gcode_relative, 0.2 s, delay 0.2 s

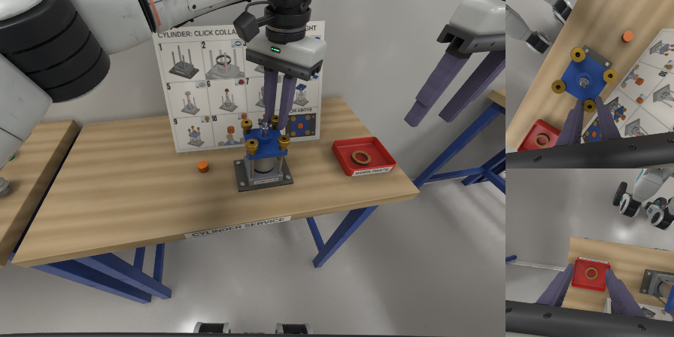R 463 -322 198, 0 0 -100, -19 98 0, 62. L 524 -48 141, 0 0 -100, 61 79 0, 24. Base. Head 0 50. Camera 147 1 425, 64 1 -77, 1 -100 0

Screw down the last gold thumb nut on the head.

T2 G91 G1 X0.0 Y0.0 Z0.0 A0.0 B0.0 C-0.2 S38.9
